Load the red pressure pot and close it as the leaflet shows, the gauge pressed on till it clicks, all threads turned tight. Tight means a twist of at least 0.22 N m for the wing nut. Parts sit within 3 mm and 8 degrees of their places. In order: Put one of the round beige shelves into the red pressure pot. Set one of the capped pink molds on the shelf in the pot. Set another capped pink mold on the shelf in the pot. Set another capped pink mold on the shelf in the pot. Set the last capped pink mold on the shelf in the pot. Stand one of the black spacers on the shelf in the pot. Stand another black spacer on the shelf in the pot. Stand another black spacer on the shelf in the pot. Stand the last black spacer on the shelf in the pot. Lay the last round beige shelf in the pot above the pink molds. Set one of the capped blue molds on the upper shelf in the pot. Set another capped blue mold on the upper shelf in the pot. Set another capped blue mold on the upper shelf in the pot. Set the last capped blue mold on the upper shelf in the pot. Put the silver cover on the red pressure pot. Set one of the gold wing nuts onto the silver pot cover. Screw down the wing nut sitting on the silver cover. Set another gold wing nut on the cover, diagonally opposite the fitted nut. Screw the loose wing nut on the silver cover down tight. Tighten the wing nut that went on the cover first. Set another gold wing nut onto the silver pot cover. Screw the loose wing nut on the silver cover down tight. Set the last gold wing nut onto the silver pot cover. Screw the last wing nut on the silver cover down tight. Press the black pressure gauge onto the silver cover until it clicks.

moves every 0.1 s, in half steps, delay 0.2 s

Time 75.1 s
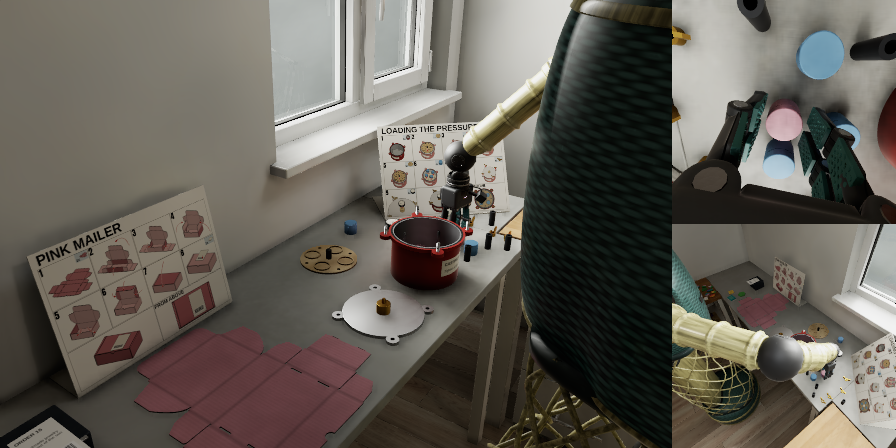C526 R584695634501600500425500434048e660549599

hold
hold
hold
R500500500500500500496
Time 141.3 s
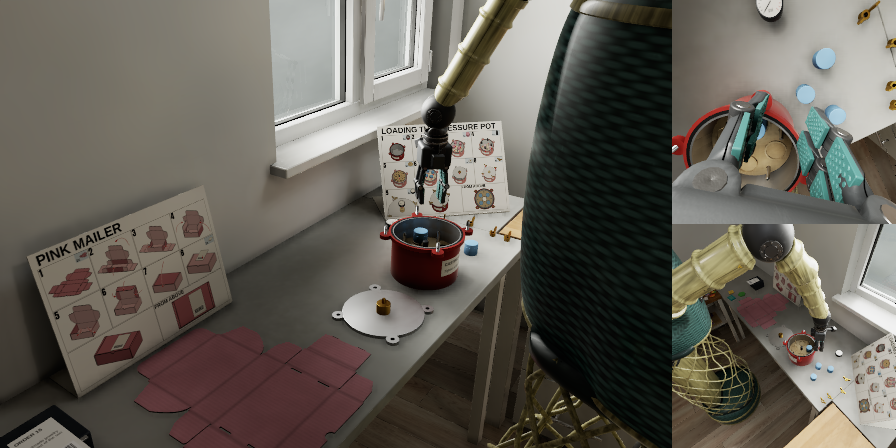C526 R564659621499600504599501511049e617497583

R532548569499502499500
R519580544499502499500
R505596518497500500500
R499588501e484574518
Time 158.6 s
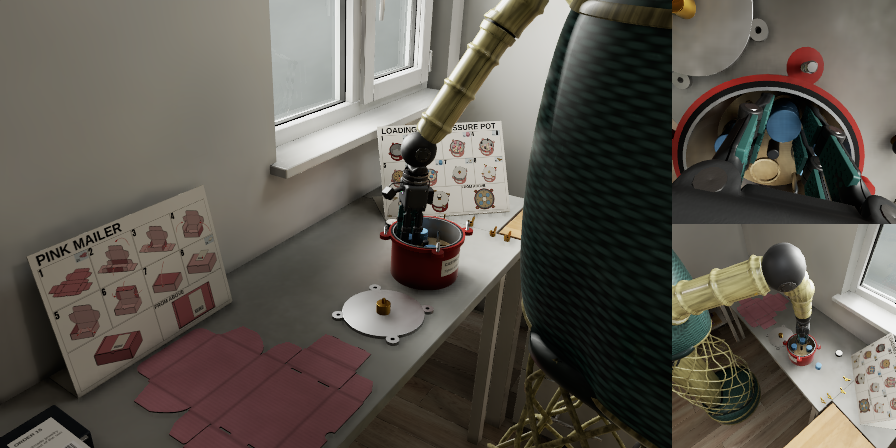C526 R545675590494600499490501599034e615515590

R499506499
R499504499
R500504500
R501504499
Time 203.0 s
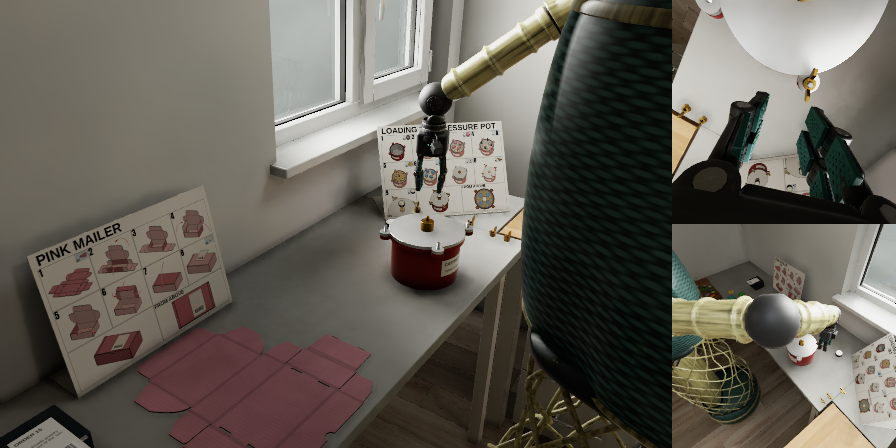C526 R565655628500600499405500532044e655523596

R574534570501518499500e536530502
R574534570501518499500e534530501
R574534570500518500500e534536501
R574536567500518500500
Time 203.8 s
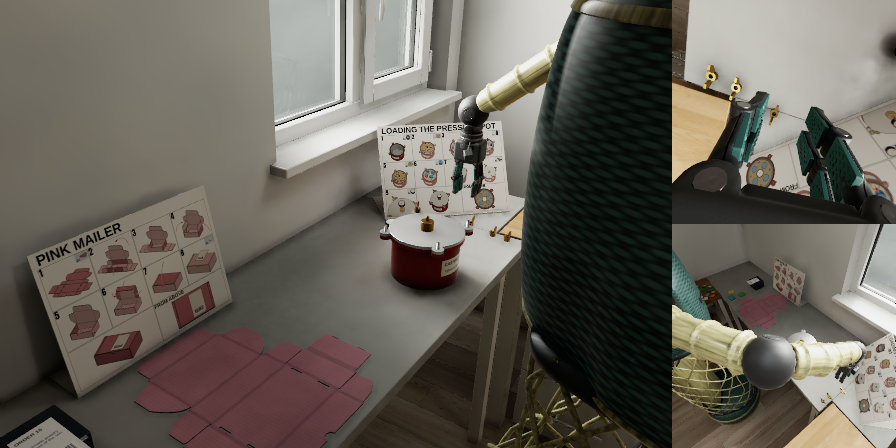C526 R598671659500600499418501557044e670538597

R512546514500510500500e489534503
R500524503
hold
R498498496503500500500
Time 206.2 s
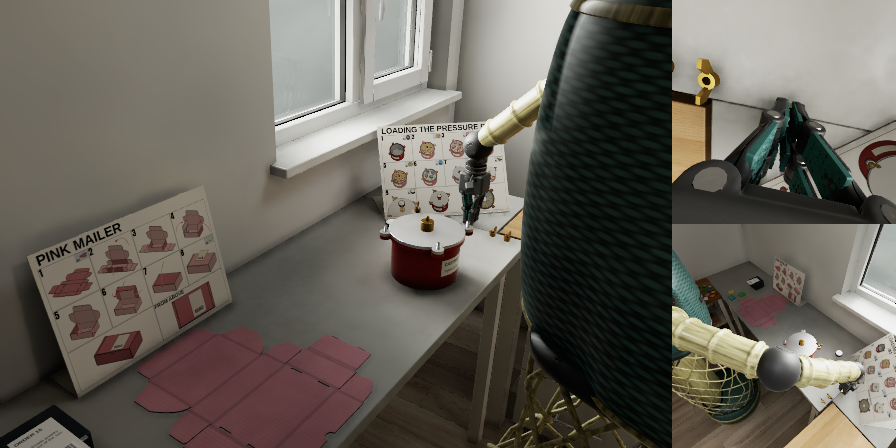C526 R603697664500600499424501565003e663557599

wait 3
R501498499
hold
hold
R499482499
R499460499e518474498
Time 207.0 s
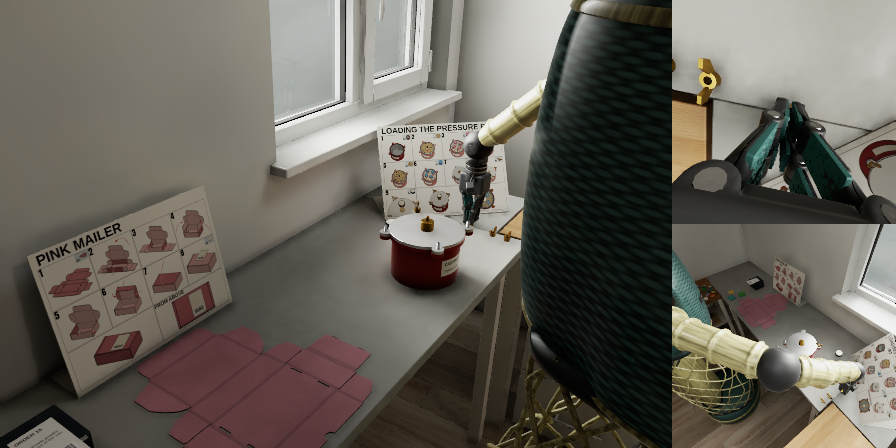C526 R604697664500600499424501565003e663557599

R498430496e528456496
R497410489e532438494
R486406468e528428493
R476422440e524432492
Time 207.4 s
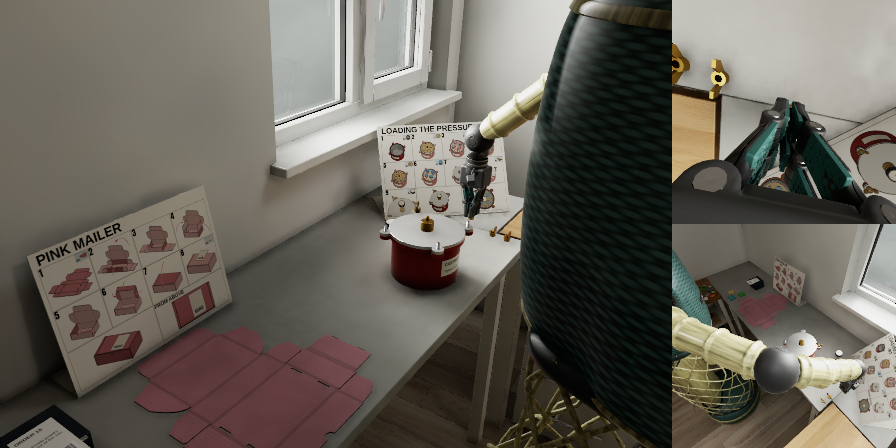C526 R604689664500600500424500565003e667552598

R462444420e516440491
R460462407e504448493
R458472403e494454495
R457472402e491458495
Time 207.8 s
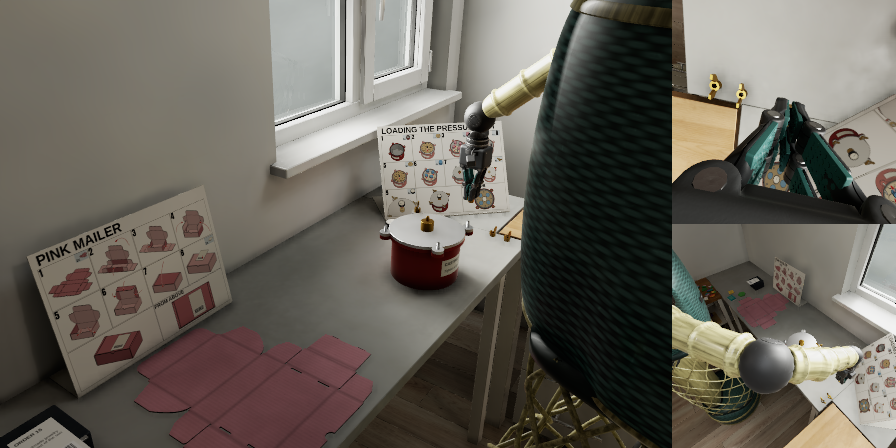C526 R599672653500600500424500565003e672537596

R455472400e488462495
R455472398e483464495
R455472400e477464496
R454472402e471464496
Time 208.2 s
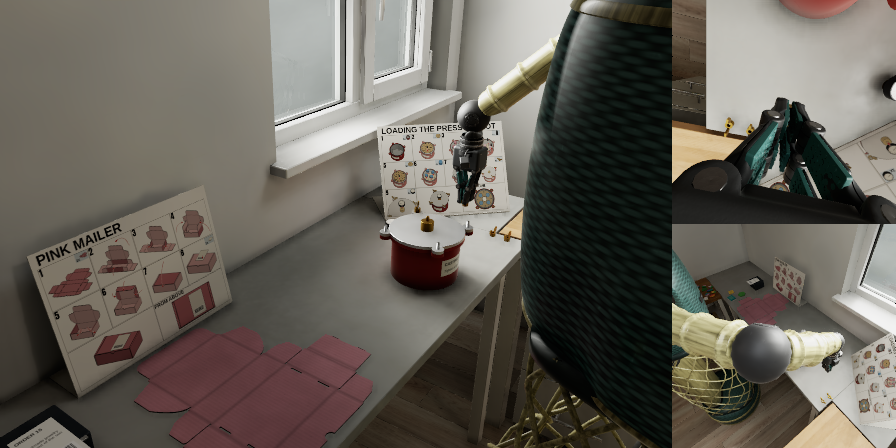C526 R590666632500600500424500565003e671527595

R455472403e467462495
R457470402500500500500e466462493
R457472402e464466495
R457472402e461470495
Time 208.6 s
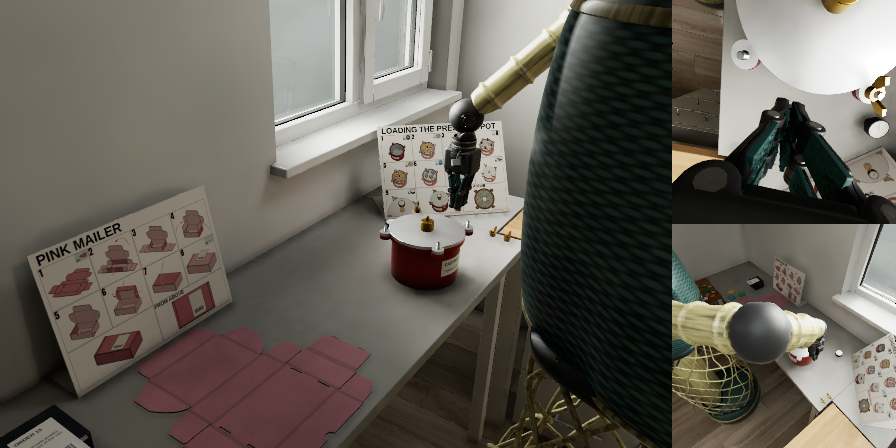C526 R580660611500600499424501565003e665518594

R457472402e453468493
R457472402e451470491
R458472403e449472491
R460476404e446474492
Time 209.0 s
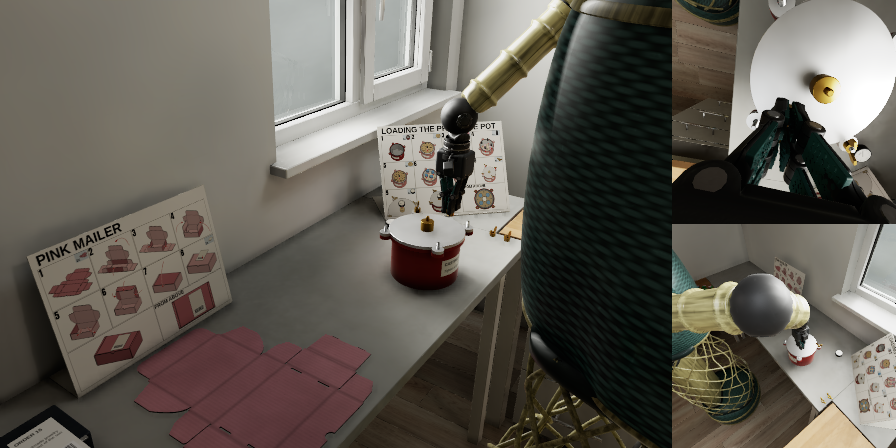C526 R570654589500600500424500565003e656510592

R462496417e440490495
R468522434e441510500
R481536461
R493536483
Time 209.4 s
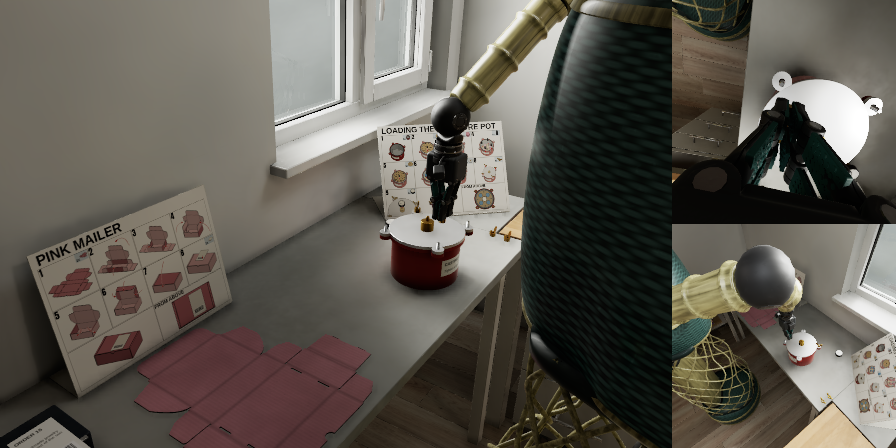C526 R562650569501600500424501565003e643505591

R500520497
R500506500
R500500500
hold
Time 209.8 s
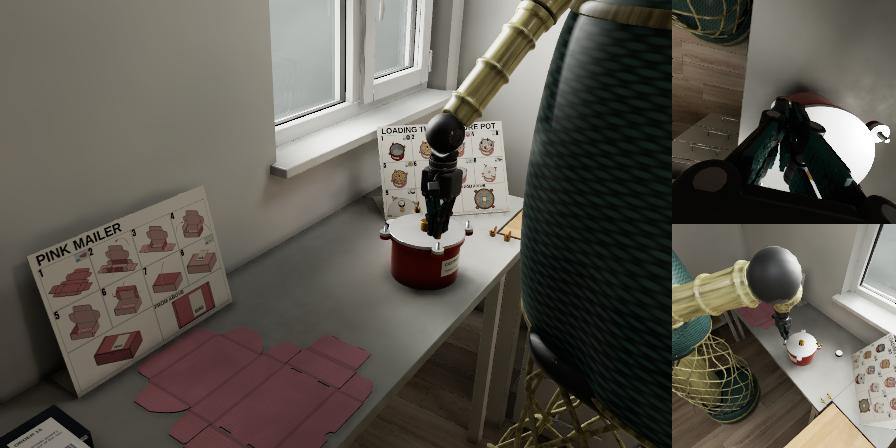C526 R559657564501600499424501565003e636509592

hold
hold
hold
R500500500
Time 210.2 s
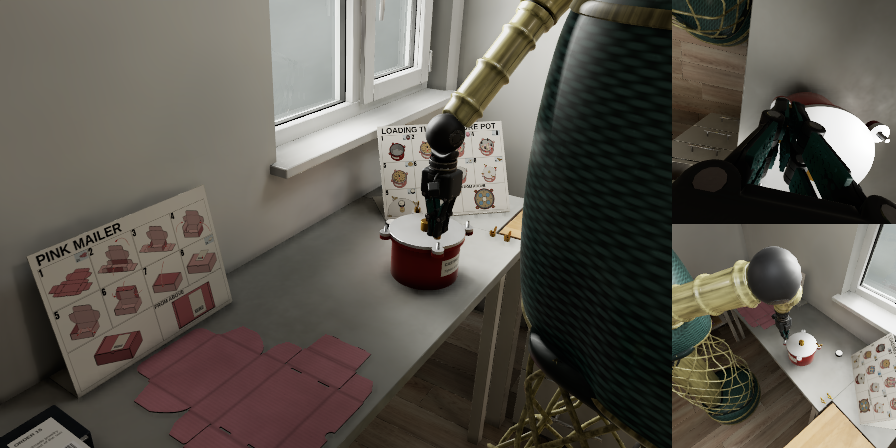C526 R559657564500600499424501565003e636509592

R501500501
hold
hold
hold
R500506497
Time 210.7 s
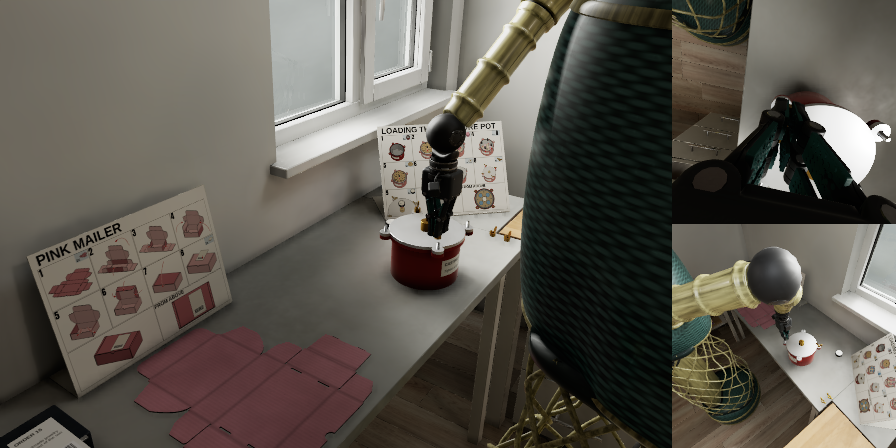C526 R559657564500600499424501565003e636509592

R503512497
R503516497
R501516499
R501516499e497514506
R499516499e497514506
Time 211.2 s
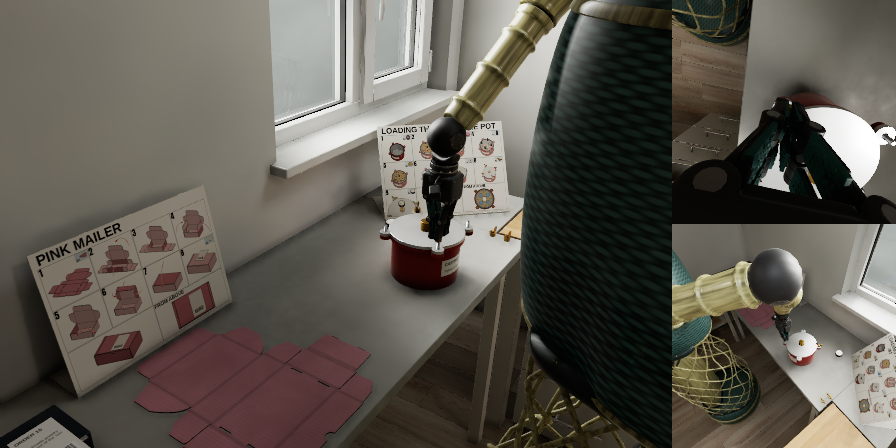C526 R560659564501600499424501565003e635511592

R500516500e495512503
R501512499500502500500e496510502
R499506499501514501500e499506501
R499506499500532500500
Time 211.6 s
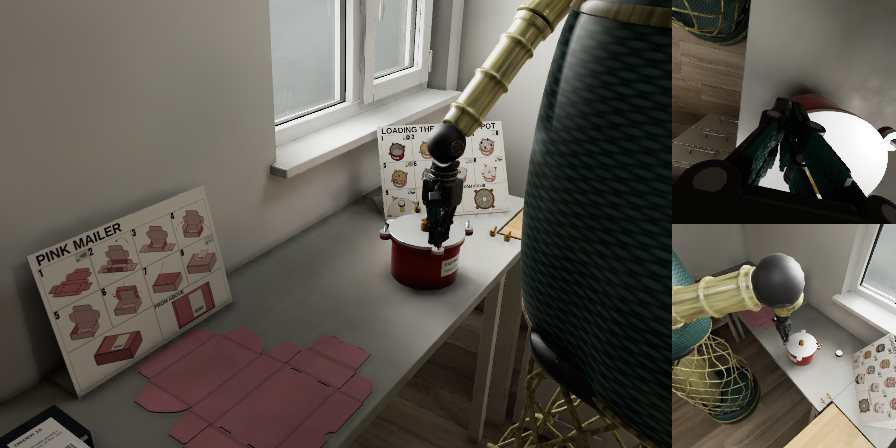C526 R560663564501600499424501565003e634514593

R499506499500552500500e504510504
R499506499500562500500
R499506499500542500500
hold
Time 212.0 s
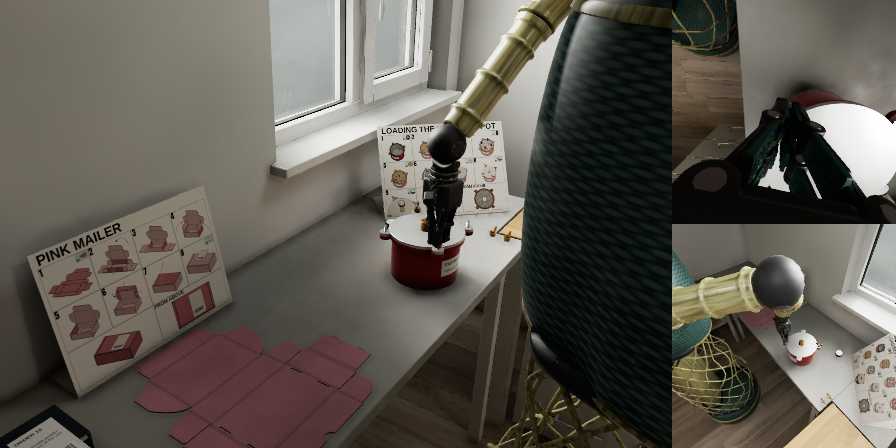C526 R560663564500600499441501581003e635514593

hold
R499506499500502500500
hold
hold
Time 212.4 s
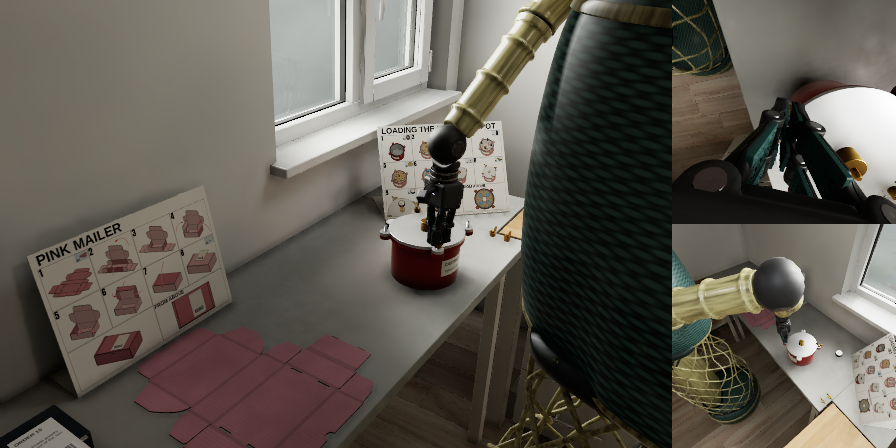C526 R560663564500600499457501590003e635515593

R499506499500512500500
R499506499500532500500e504512504
R499506499499562501500
R499506499500586503500e513516506
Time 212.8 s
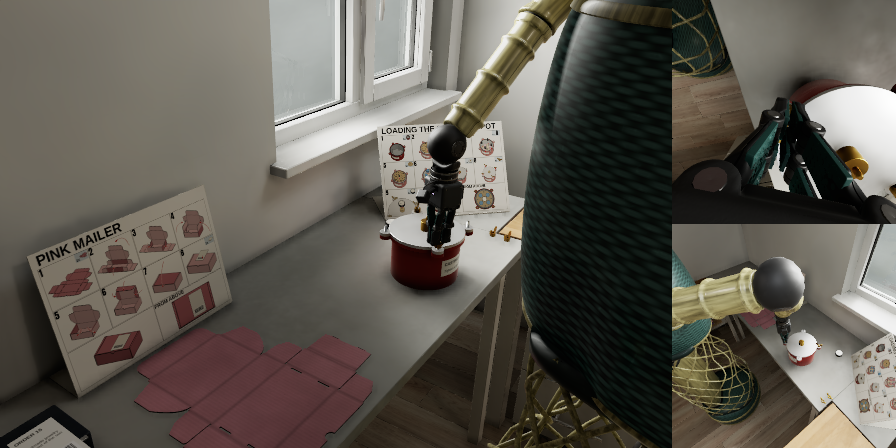C526 R560663564500600499461501592003e635515593

R499506499500598503500e528534511
R499506499500602503500e532540512
R499504499500584503500
R499502499500558503540
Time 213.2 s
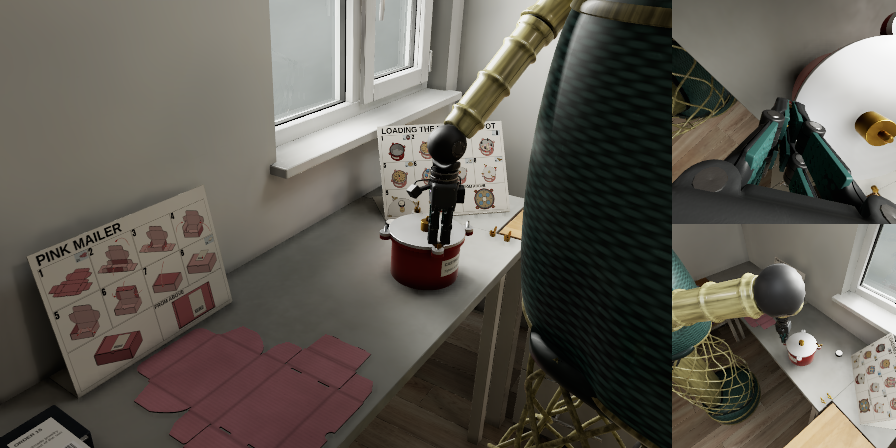C526 R560663564500600500517500599003e639518595

R499500499500532503500e511510502
hold
hold
hold
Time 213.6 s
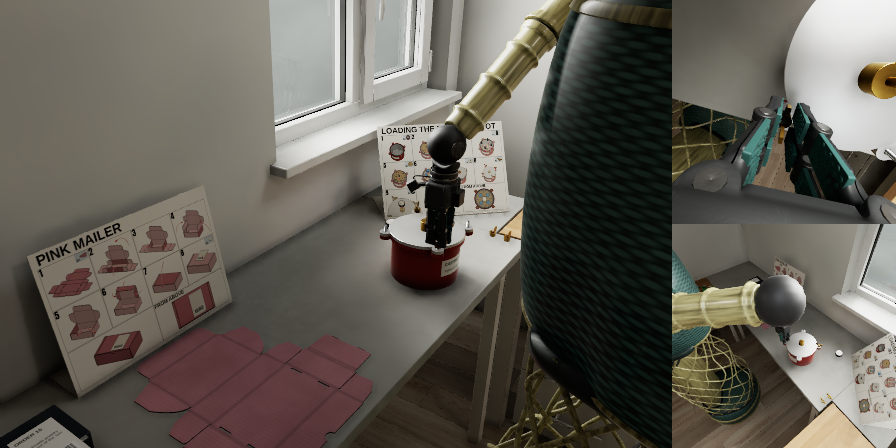C526 R560663564500600500559500581026e642521596

R513496485500498500500
R531494463500492500500
R533494454500490500500e516494501
R522496463500488500500
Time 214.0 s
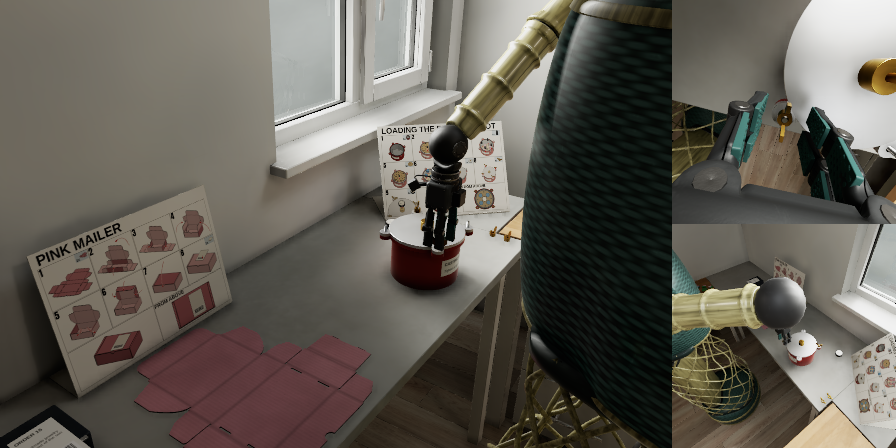C526 R561663563499600499559501581046e643521596

R506500473500488500500
R490502472500488500500
R481502467500488500500
R474500466500488500500
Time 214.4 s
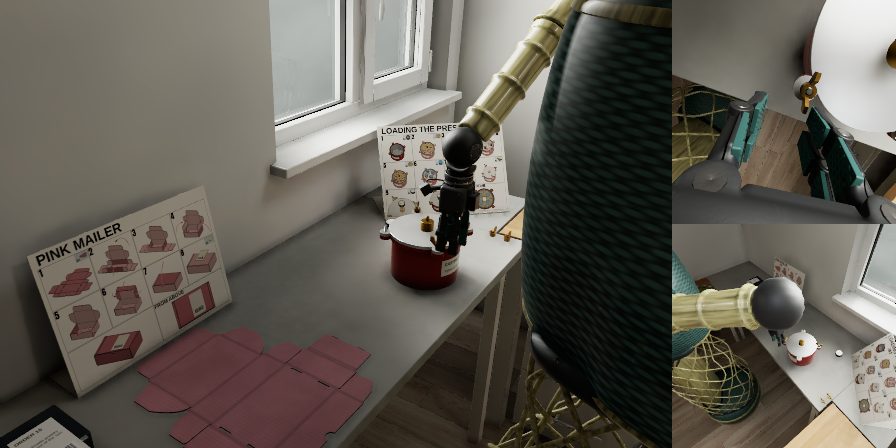C526 R566662555499600500552501585046e644520596

R468498482499488499500e464504498
R465498509499490499500
R452500527500490500500
R431500532500488500500
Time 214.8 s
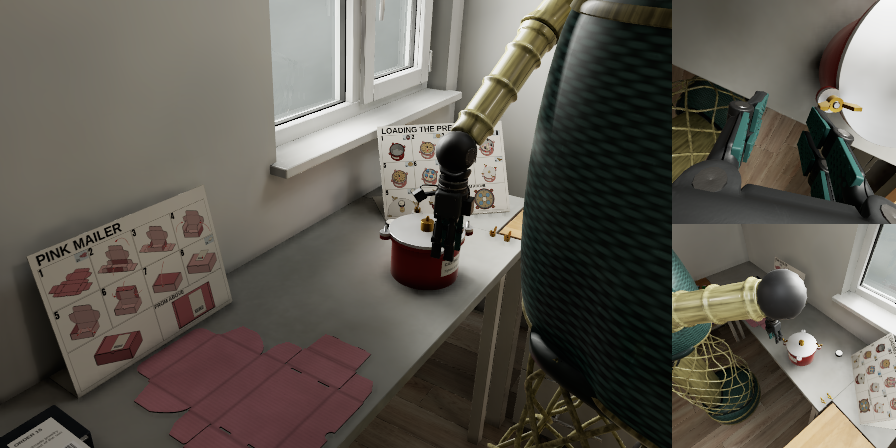C526 R561662549499600500544501590046e636520595

R435500528500488500500e463506496
R463500520500488500500
R494500522501488501500
R510498528501488501500
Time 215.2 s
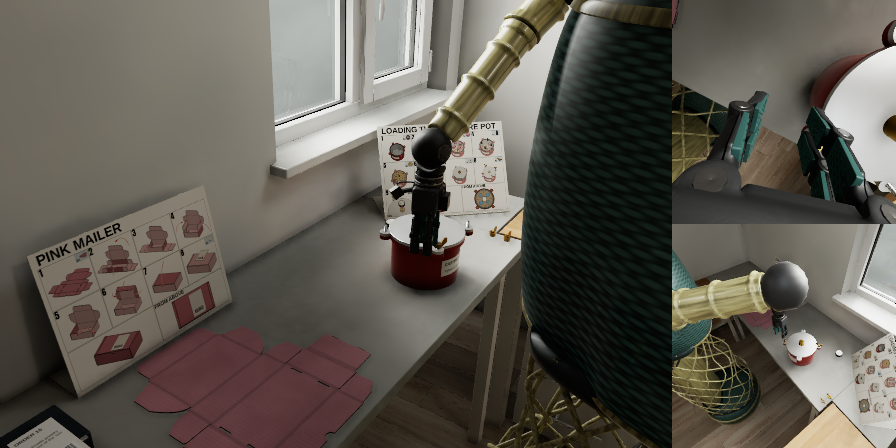C526 R548662555500600499537501593046e628521594

R519500533500490500500
R525500536500490500500
R532500521500488500500e539498505
R541500496500488500500e534498504
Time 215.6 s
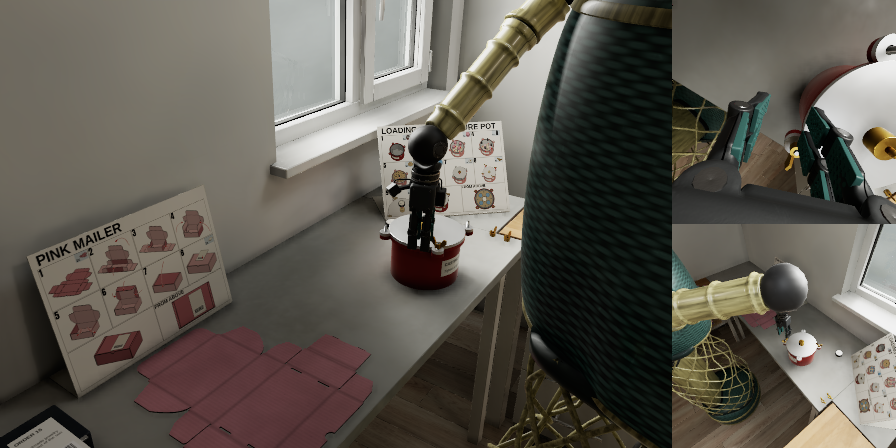C526 R549662561499600499529501596045e630520594

R559500483501490499500e538494502
R583502483501490499500e560492503
R577500483500488500500e557492500
R544500483500488500500e530494500
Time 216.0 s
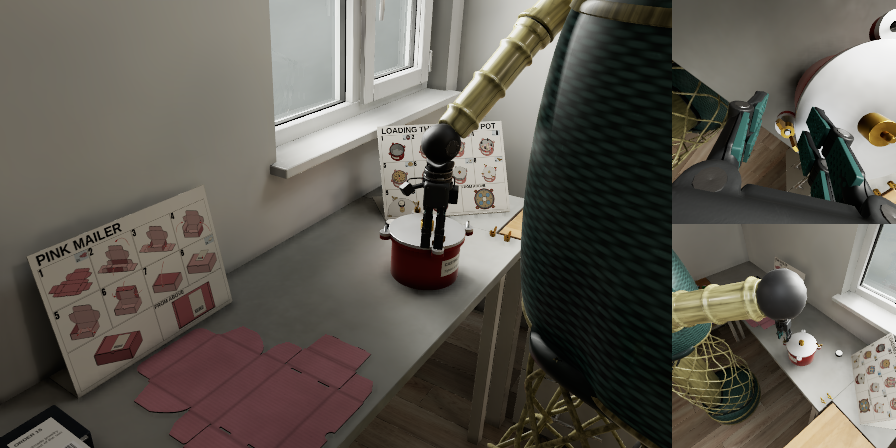C526 R558662562499600499520501598046e638519595

R516500477500488500500
R501500469500490497500
R495500461500490497500
R489500458500488500500
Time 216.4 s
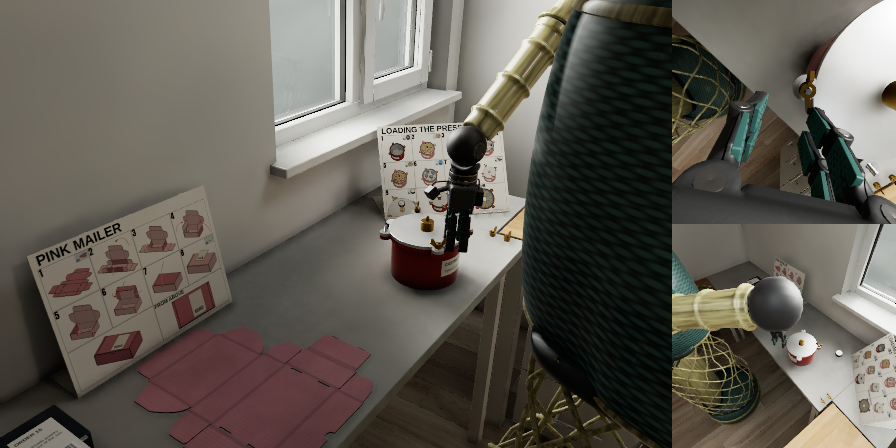C526 R569662558499600500511501599047e646518595

R480500471499488501500
R466500496500488500500e469502499
R442500504500488500500e455504497
R421500499500488500500e432504492
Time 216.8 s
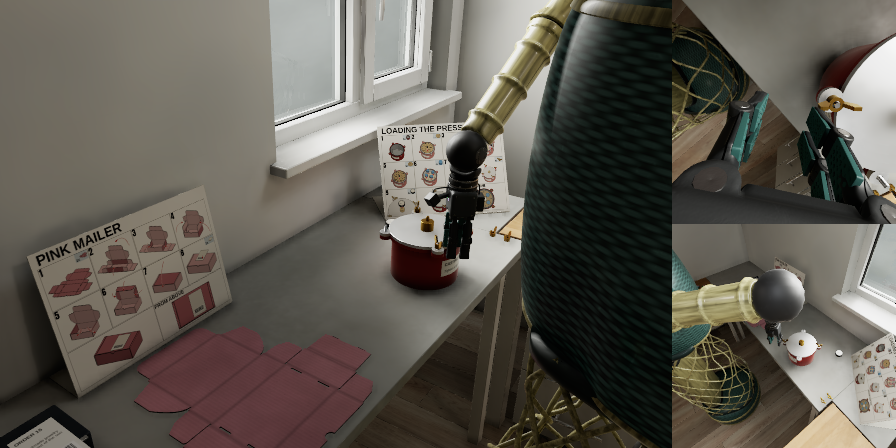C526 R567662551499600500503500600046e640518595

R428500497500488500500e437504492
R456498504500488500500e469502496
R484498518500488500500
R497500530500488500500
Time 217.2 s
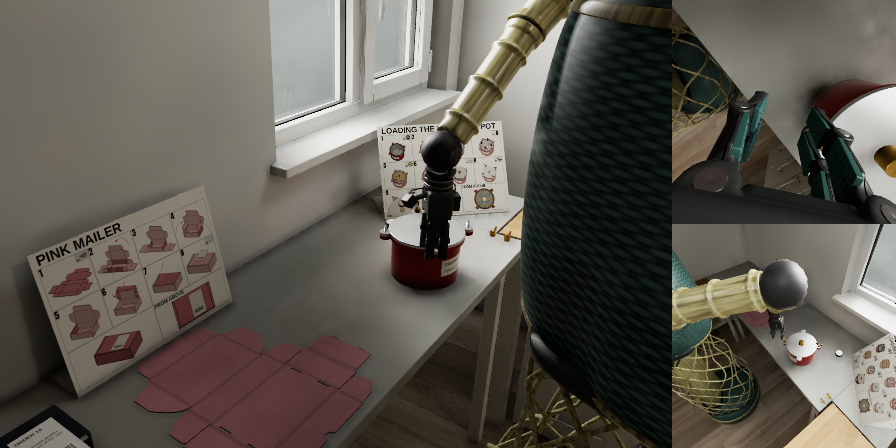C526 R553662551500600499494501600046e628519594

R502500540500490500500
R508500542500490500500
R520500532500488500500
R536500514501488501500e539498505
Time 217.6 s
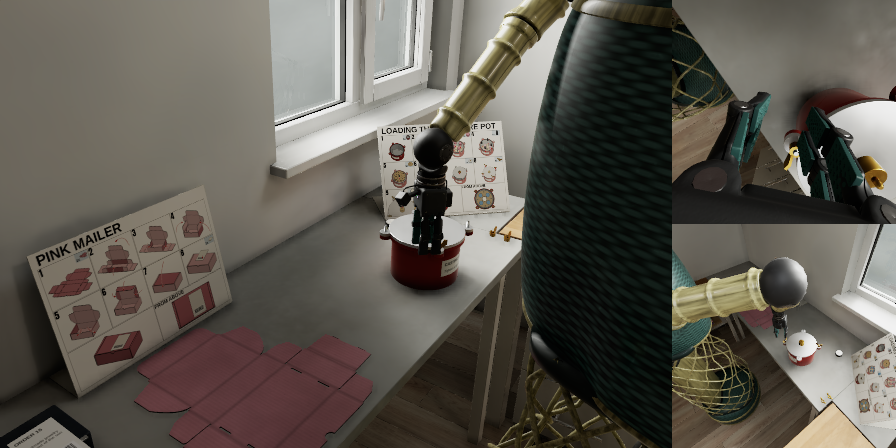C526 R551662557500600499486501599045e628518593

R535500500501492501500
R520500499
R506500500
hold
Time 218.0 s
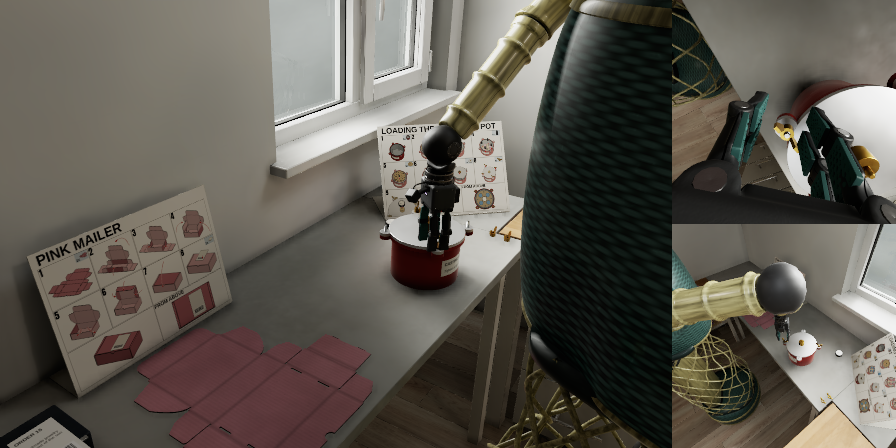C526 R557662560499600499478501597046e635518594

hold
hold
R540500512500496500500
R573500523500490500500e571492502
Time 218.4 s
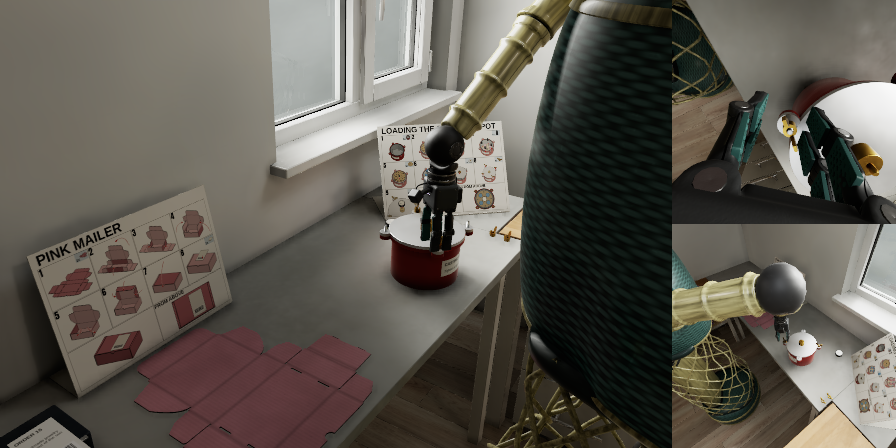C526 R558662560499600499478501597046e635517594

R567500515500488500500e565496502
R541500496500488500500
R520500481500488497500
R510500468500490497500
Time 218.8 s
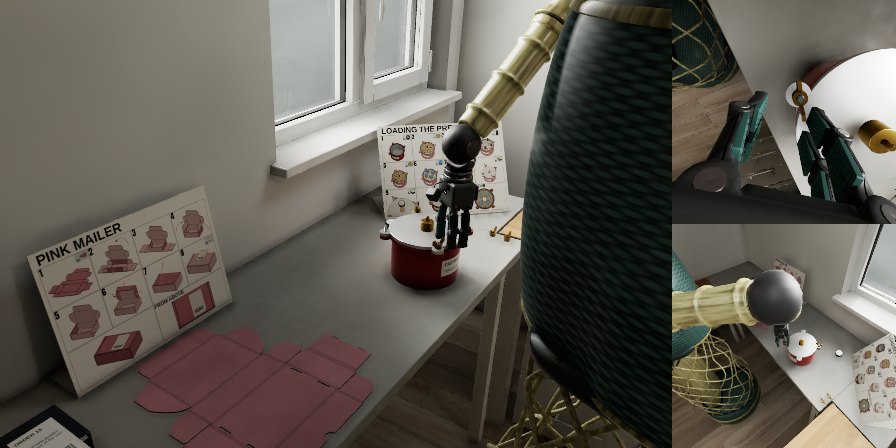C526 R569662563499600499472500596046e646516595

R508500461500490500500
R505500459500488500500
R486500471500488500500e473504500
R461500484499488499500e460504499
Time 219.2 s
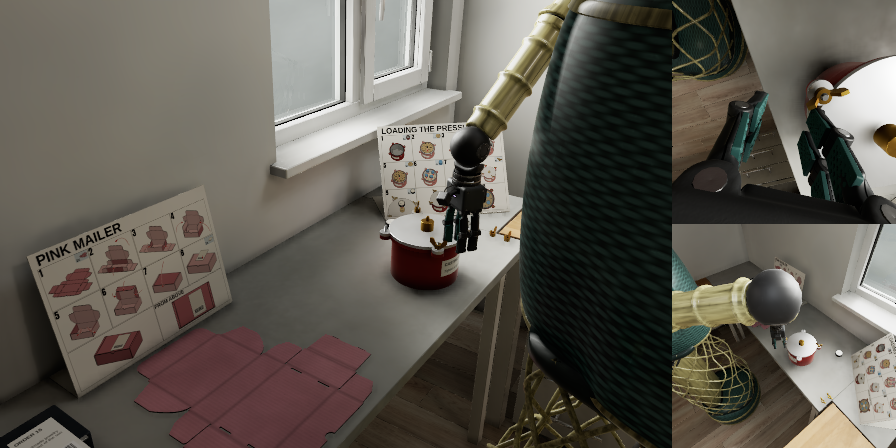C526 R572663558500600500464500593046e646515594

R438500476499488499500e436504496
R427500464500488500500e422506494
R443500473500488500500
R467498495500488500500
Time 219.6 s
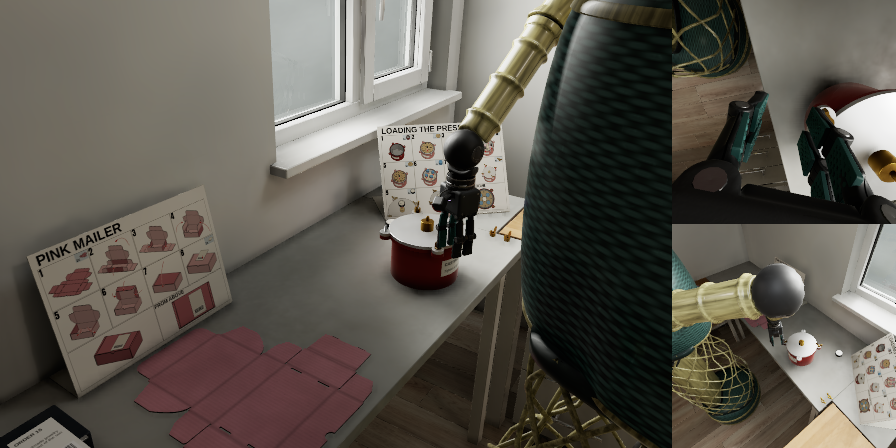C526 R565663553500600499456501590046e637516594

R480498517501490501500
R485500529499490501500
R488500537500488500500
R494500543500488500500e514500502
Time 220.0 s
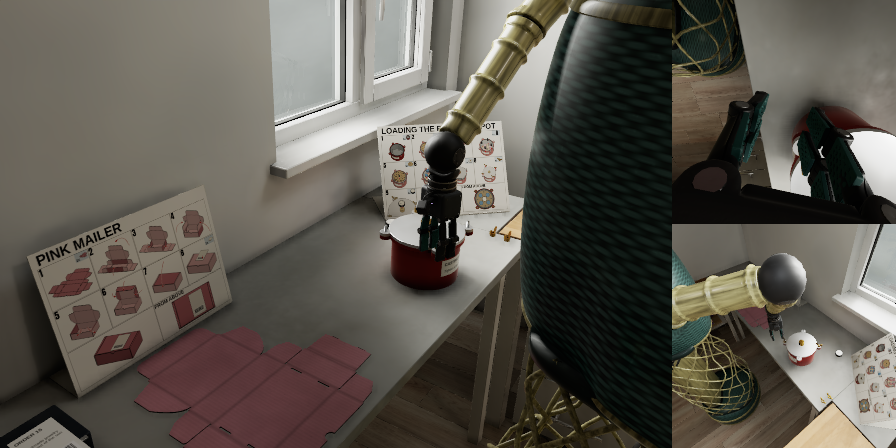C526 R556663551500600500448501586046e627516593

R513500533500488500500e530500505
R538500526500490500500e546496506
R559500539501490501500e563492505
R568500553500488500500e577492504
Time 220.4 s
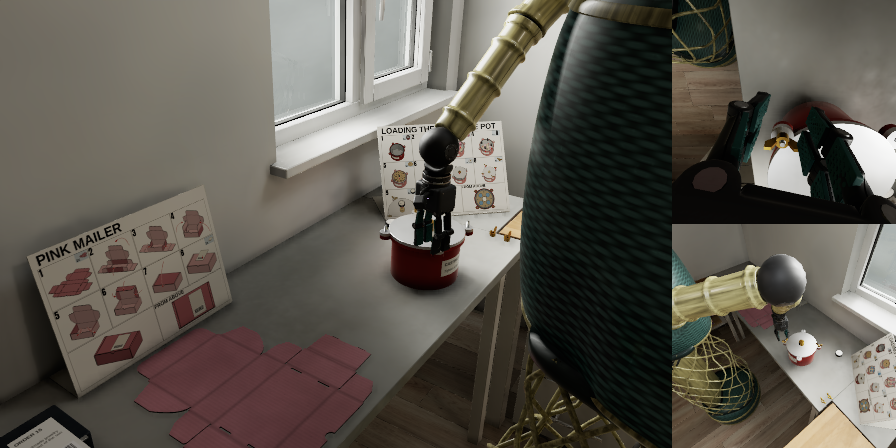C526 R556663558500600499441501581046e631516593

R554500538500488500500e560494503
R533500514501490499500e534494501
R524500492501490499500e514494499
R526500477501488499500e510494498
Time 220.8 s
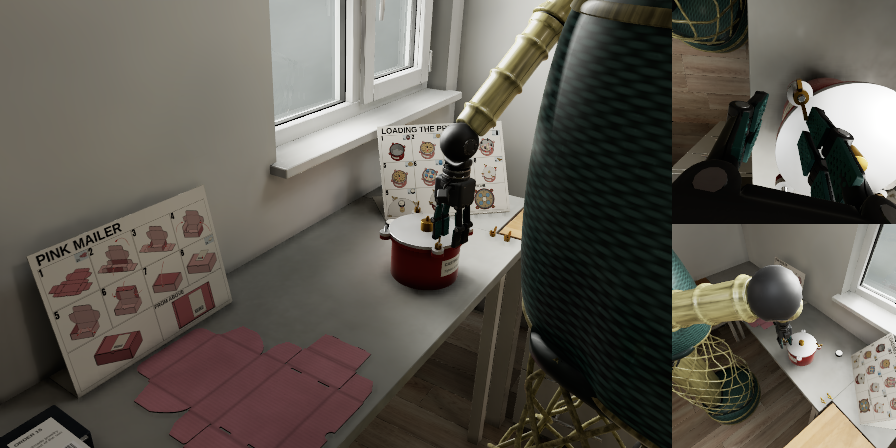C526 R568663567499600499434501575046e645514594

R527500467500488500500e507496498
R519500464499488499500e500498500
R497500468499488499500
R471500469500488500500
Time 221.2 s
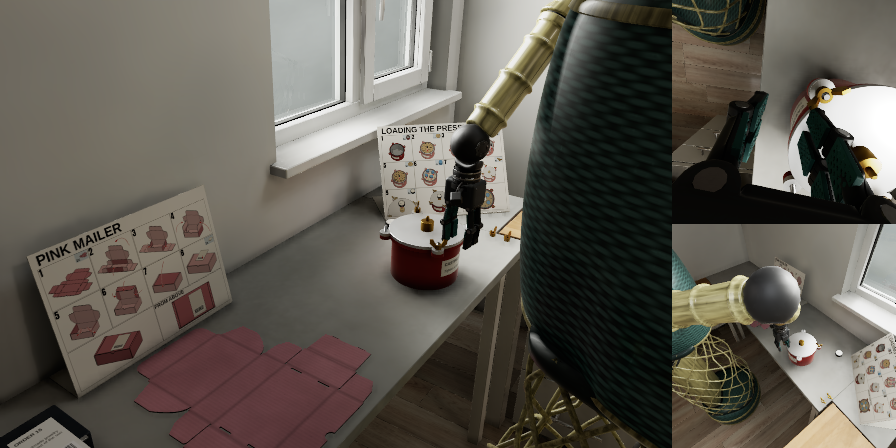C526 R574663564500600500428500570046e648513594

R452500452500488500500
R447500436500488500500e426508495
R459500453500488500500e445508496
R472498483500490500500e469502496
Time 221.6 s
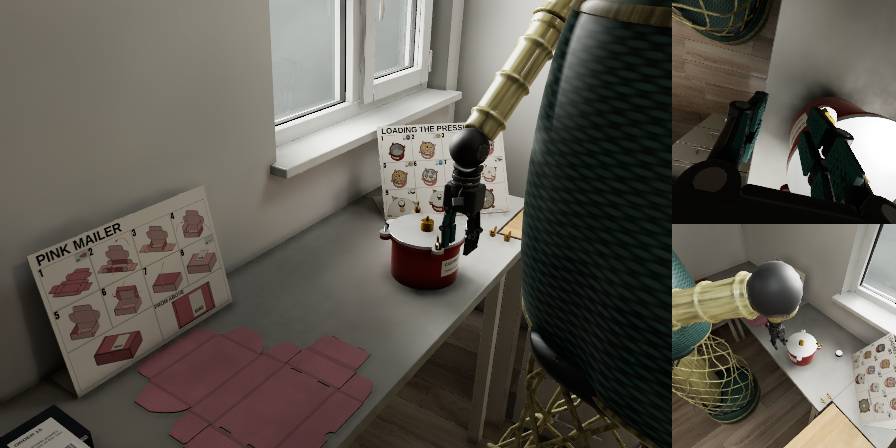C526 R570663556500600499422500563046e639513593

R478498507500490500500e481498497
R474500520500488500500e486498498
R470500530500488500500e489498498
R476500535500488500500e500498500
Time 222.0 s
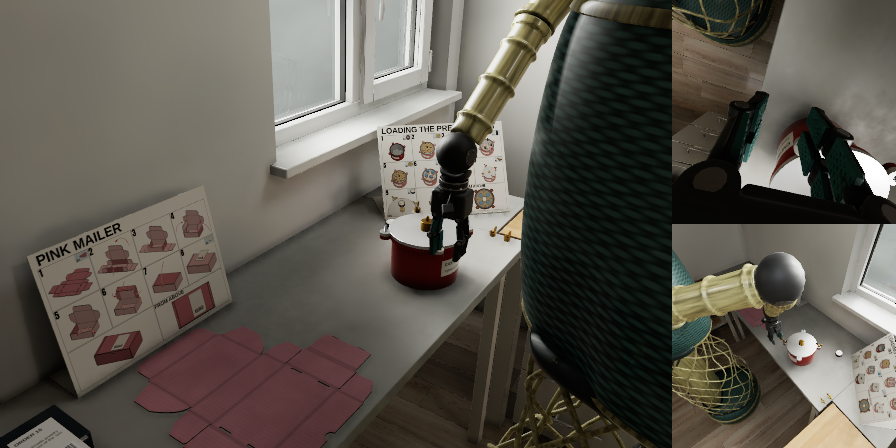C526 R563663550501600499417501556046e630514593

R505500548500488500500
R530500556500488500500
R519502541500478500500
R495506520500466500500e499504501
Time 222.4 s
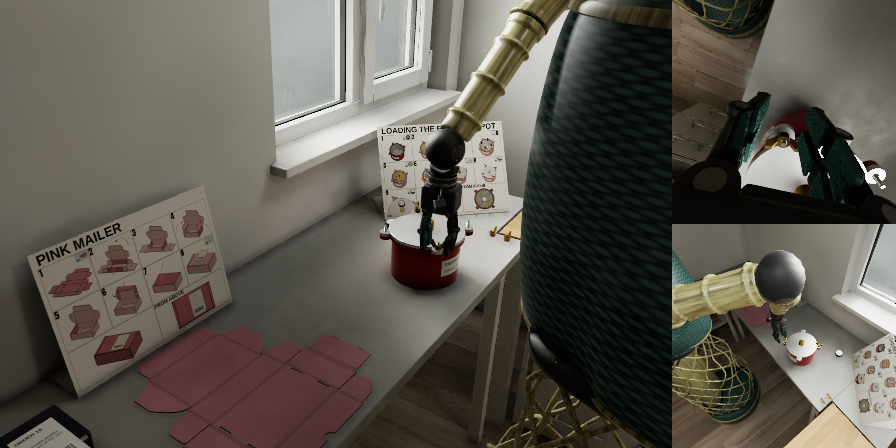C526 R559663558501600499413501548046e631514592

R486506506501442499500e487502499
R492502500501426499500e487494496
R499498499500448500500
hold
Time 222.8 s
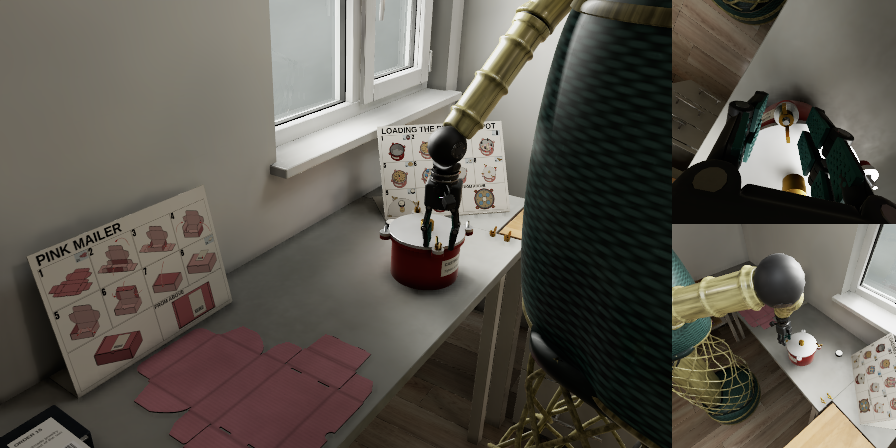C526 R560664564501600499403501522046e632513593

hold
R500500500500500500460
R497500497500500500460
R500500497500500500460
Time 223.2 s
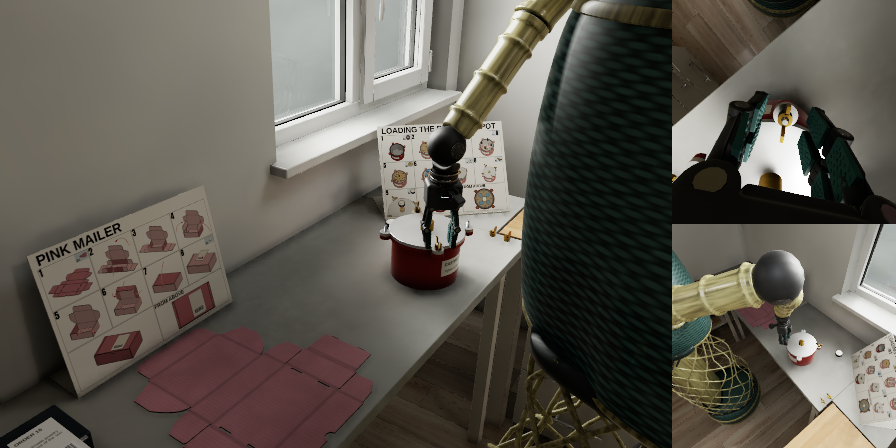C526 R560664564501600499400501499046e632513592

R501500499500500500475
hold
hold
R500500500500506500500
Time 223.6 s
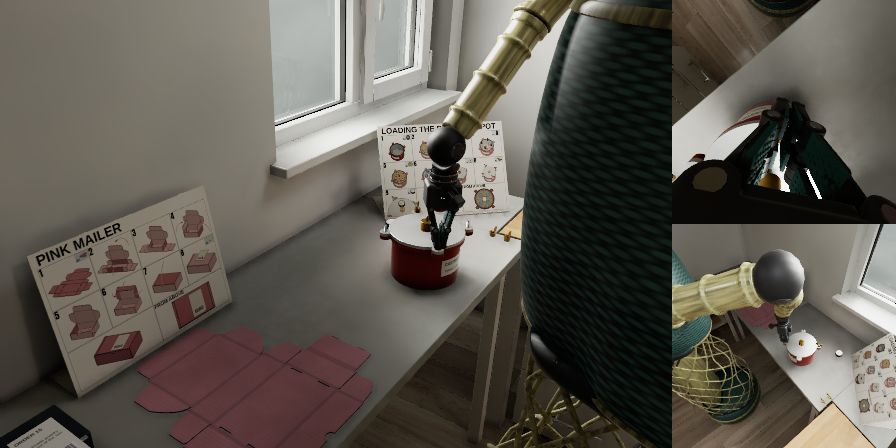C526 R560664564501600499400501499004e631513592

R500498500500542500500e506504503
R501498501501582501500
R500498500501600501500e514510505
R500498500500602500500
